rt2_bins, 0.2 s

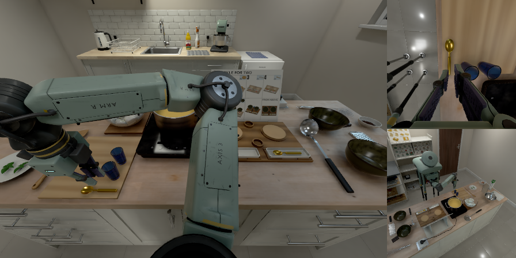R 458 284 99, 12 -1 -99, 99 2 12, 12. Base. Head 0 40. Camera 241 0 457, 76 0 -64, 0 -100 0

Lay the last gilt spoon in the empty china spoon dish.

0 127 132 124 128 128 128 229 128 128 128 128 128
